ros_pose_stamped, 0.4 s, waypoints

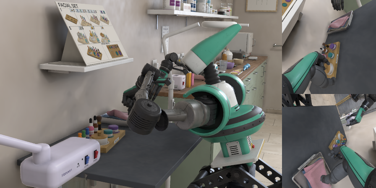R 481 -267 953, 45 -11 -89, -11 98 -18, 70, tips 15 4 124, 21 89 125, 4 89 125, -12 89 122, -28 92 108. L 427 137 946, 14 17 -98, -76 64 0, 29, tips 15 -16 124, 15 -77 126, 6 -43 74, -10 -40 66, -22 -39 59. Base. Camera -240 1652 1343, 38 -91 -18, -92 -39 2
right_pose: {position: {x: 0.4805, y: -0.2672, z: 0.9533}, orientation: {x: -0.076, y: 0.969, z: -0.076, w: 0.224}}
right_gripper: {position: 0.0702}
right_thumb: {thumb_x: 0.0148, thumb_y: 0.0040, thumb_z: 0.1244}
right_index: {index_x: 0.0210, index_y: 0.0894, index_z: 0.1254}
right_middle: {middle_x: 0.0041, middle_y: 0.0892, middle_z: 0.1253}
right_ring: {ring_x: -0.0121, ring_y: 0.0893, ring_z: 0.1216}
right_little: {little_x: -0.0277, little_y: 0.0917, little_z: 0.1083}
left_pose: {position: {x: 0.4270, y: 0.1370, z: 0.9462}, orientation: {x: -0.419, y: 0.901, z: 0.045, w: 0.101}}
left_gripper: {position: 0.0292}
left_thumb: {thumb_x: 0.0149, thumb_y: -0.0161, thumb_z: 0.1242}
left_index: {index_x: 0.0151, index_y: -0.0775, index_z: 0.1256}
left_middle: {middle_x: 0.0060, middle_y: -0.0431, middle_z: 0.0738}
left_ring: {ring_x: -0.0098, ring_y: -0.0401, ring_z: 0.0660}
left_little: {little_x: -0.0215, little_y: -0.0393, little_z: 0.0594}
base: {forward: 0.0000, left: 0.0000, turn_left: 0.000}

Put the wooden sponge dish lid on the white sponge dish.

right_pose: {position: {x: 0.4650, y: -0.2602, z: 0.9568}, orientation: {x: -0.076, y: 0.969, z: -0.075, w: 0.223}}
right_gripper: {position: 0.0700}
right_thumb: {thumb_x: 0.0148, thumb_y: 0.0041, thumb_z: 0.1245}
right_index: {index_x: 0.0210, index_y: 0.0896, index_z: 0.1254}
right_middle: {middle_x: 0.0041, middle_y: 0.0890, middle_z: 0.1252}
right_ring: {ring_x: -0.0121, ring_y: 0.0895, ring_z: 0.1216}
right_little: {little_x: -0.0276, little_y: 0.0917, little_z: 0.1084}
left_pose: {position: {x: 0.4269, y: 0.1368, z: 0.9464}, orientation: {x: -0.419, y: 0.901, z: 0.045, w: 0.101}}
left_gripper: {position: 0.0290}
left_thumb: {thumb_x: 0.0145, thumb_y: -0.0155, thumb_z: 0.1248}
left_index: {index_x: 0.0150, index_y: -0.0772, index_z: 0.1256}
left_middle: {middle_x: 0.0060, middle_y: -0.0433, middle_z: 0.0734}
left_ring: {ring_x: -0.0098, ring_y: -0.0402, ring_z: 0.0658}
left_little: {little_x: -0.0212, little_y: -0.0393, little_z: 0.0593}
base: {forward: 0.0000, left: 0.0001, turn_left: 0.000}
